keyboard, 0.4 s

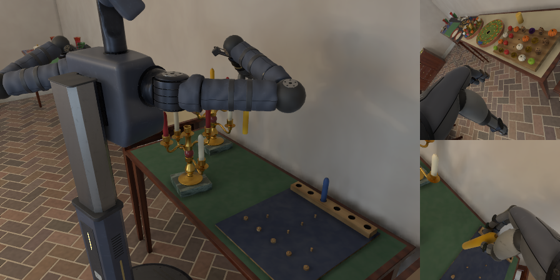R 130 443 1230, -4 99 -12, 70 11 70, 14, tips 16 30 124, 24 58 125, 5 60 125, -10 42 56, -22 42 51. L -642 466 1567, 0 100 0, 19 0 -98, 96, tips 15 12 123, 21 -106 124, 4 -106 125, -13 -107 122, -28 -104 102. Camera 889, -1 45 89, 100 3 0

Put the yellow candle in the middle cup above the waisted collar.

R> a104 r11 w32 i2 q8 l1 x13
